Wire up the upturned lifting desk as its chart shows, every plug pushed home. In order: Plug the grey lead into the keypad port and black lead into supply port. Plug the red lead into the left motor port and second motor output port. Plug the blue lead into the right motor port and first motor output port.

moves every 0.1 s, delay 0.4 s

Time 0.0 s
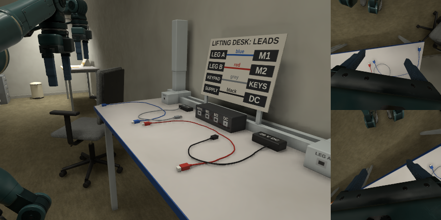C516 R421524403499600500487500599110e414501336 L403511495500600500486500599110e333460520

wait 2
L499500503500499500500
L497500506500498499500
L496501509500496499500
L494502513500495499500e489503504
L492503516500493499500e486504505
L491503518500492498500e484507506
L490505519499491498500e482511508
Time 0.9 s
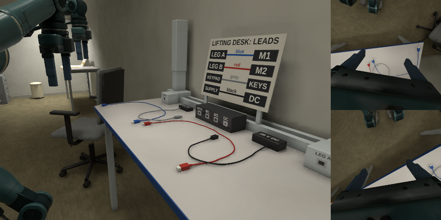C516 R421524403499600500487500599110e414501336 L402511497501600500484500599110e332460521

L488507520499491498500e481514509
L487510520498490498500e480516509
L487513518497490498500e480519509
L488516516497490498500e482523510
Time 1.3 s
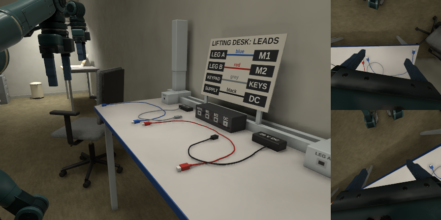C516 R421524403499600500487500599110e414501336 L399513504503600500474501596110e326463523

L489518512497491498500e484525510
L491521508496492498500e487527509
L494523503495493499500e492528508
L497524498495494499500e495531508
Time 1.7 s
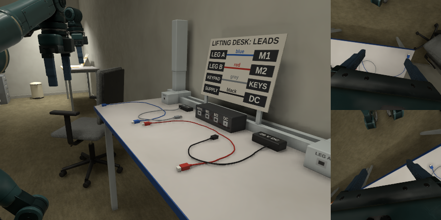C516 R421524403499600500487500599110e414501336 L394517511507600497462505592110e318470527

L500524493495496499500e500532507
L504524487495498498500e505533506
L508523481495499498500e510534506
L511520476496501498500e517531504
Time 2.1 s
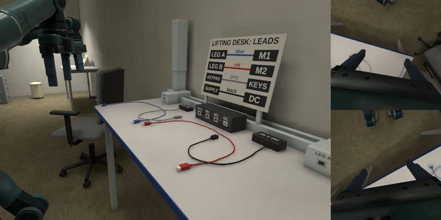C516 R421524403499600500487500599110e414501336 L390527514511599491450513586110e312483531

L513518471497503498500e521529503
L514515468498504498500
L515511466500505498500e530525499
L516507465501506497500e530506498
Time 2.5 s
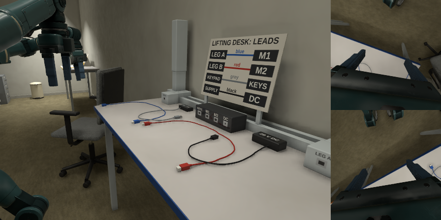C516 R421524403499600500487500599110e414501336 L393537507514598484449521583110e313497534

L516503464502507496500e530502497
L514502464503508496500e532503495
L512500466504508496500e533500493
L511498468505507495500e529496494
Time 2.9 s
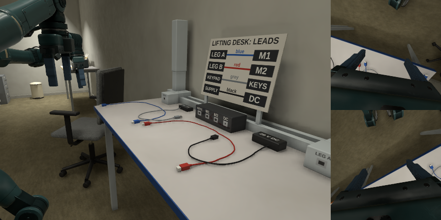C516 R421524403499600500487500599110e414501336 L400543492516597482455523586110e324510535

L509497471506507495500e529493492
L508496474507507495500e526490493
L507495477507507495500e525487491
L505495480507506495500e522487492
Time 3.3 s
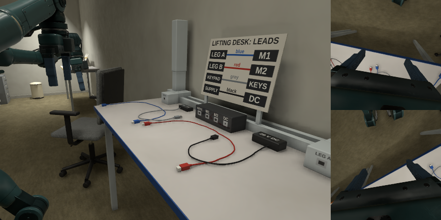C516 R421524403499600500487500599110e414501336 L406543477520597486467520592110e338511533

L504496483506505496500e519488492
L503496486506504496500e515489493
L503496489506503496500e513488494
L502498492505503497500e510489494
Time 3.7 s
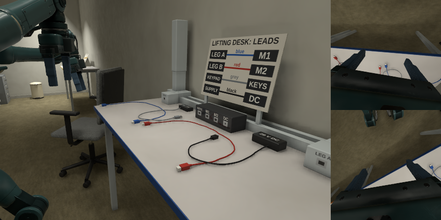C516 R421524403499600500487500599110e414501336 L410541466526596494478512597110e350507529

L502498494504503498500e507490496
L501498495502502498500e505493496
L500498497501501499500e502496499
hold
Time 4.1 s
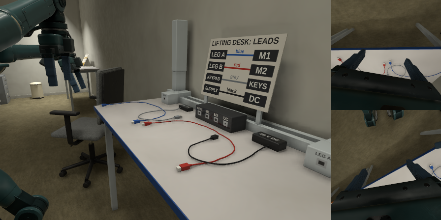C516 R421524403499600500487500599110e414501336 L411540461532595502484503599110e358501526

hold
hold
B503499501
B509498505
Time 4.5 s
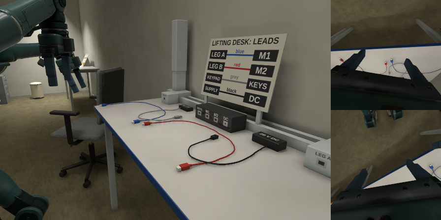C516 R421524403499600500487500599110e414501336 L411539459534594504487500599110e360498525

B519496510
B529495515
B538493519
B546491524
B552490527
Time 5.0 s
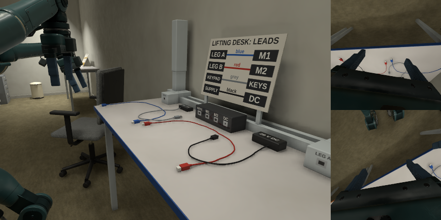C516 R423524404500600500486500599110e416501336 L413539460534594504486500599110e361498525

B558490530
B562489532
B564489534
L500500500 B567488535
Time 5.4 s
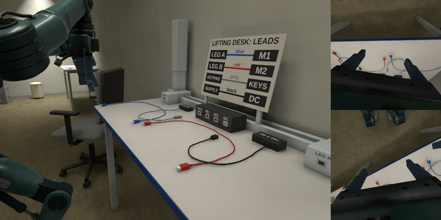C516 R440524410500600500480500598110e436501341 L427539465533594507480500598110e370498526

B567488535
B565488534
B563489533
B560490531
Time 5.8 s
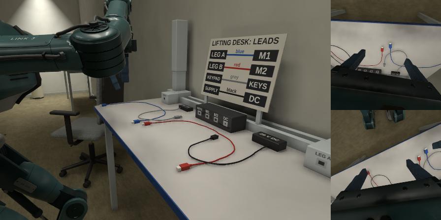C516 R463524420499600500471500596110e468501352 L445539473533594509471500596110e384498530

B555490528
B547491524
B539493521
B532494517
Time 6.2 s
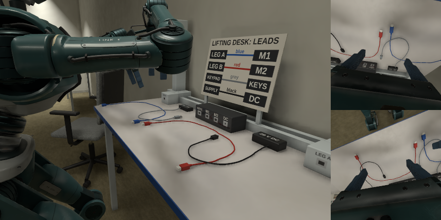C516 R493524436499600500460500592110e501501368 L469539487531594513460500592110e400498536

B524495513
B515497508
hold
hold
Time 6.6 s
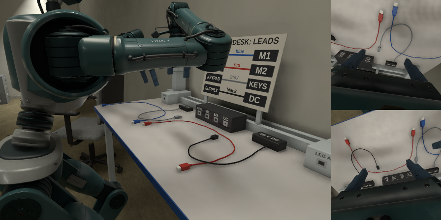C516 R510524448499600499454500589110e525501381 L482539497530594515454500589110e411498541

hold
hold
hold
hold
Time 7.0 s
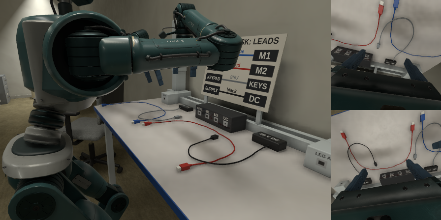C516 R515524452499600499452500588110e533501387 L486539500530594516452500588110e414498543

R501502499500500500460 L501501500500500500460
R508513497501500498460e503499487 L507508501500500500460
R517526494503499495460e505495475 L513517502500501500460
R523535492504498493500e505493469 L519524503500502500460
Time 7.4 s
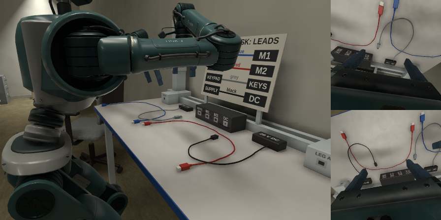C516 R514524451499600500452500588110e532501386 L485539500530594516452500588110e414498543

R526540491504498492500e504498469 L523527505500502500460
R528542490504499492500 L525529505501501500460
R528542490505499492460 L525530505501501499463
R527543490505498492460 L524530504500502499500
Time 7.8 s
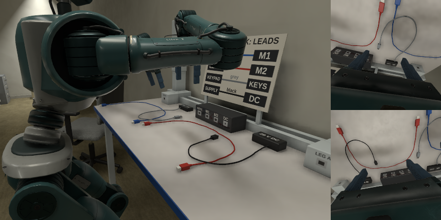C516 R519532450504600502451500587110e534500381 L489544501530594516453500588086e416500543

R526543490504498492460 L524530504
R526542490504498492460e497526478 L524528504500501500500
R526540491505498493468 L522526504500501500500
R521532493504499494500 L517520503500501499500
